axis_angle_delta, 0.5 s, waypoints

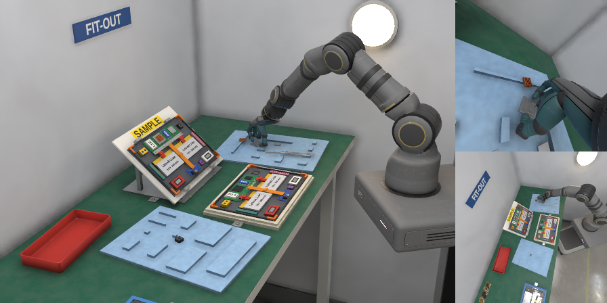R 377 -452 8, 7 3 -100, 39 -92 0, 23, tips 14 15 90, 13 64 92, 6 37 62. Base. Camera 716 1253 764, -13 -90 -41, -99 15 -3

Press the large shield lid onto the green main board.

position: 0.0 0.0 -0.1; rotation: -0.04 0.02 -1.00 0.5; gripper: 1.6; thumb: 0.0 0.4 0.0; index: 0.1 -0.5 0.0; middle: 0.0 0.0 -0.1
base: 0.0 0.0 0.0
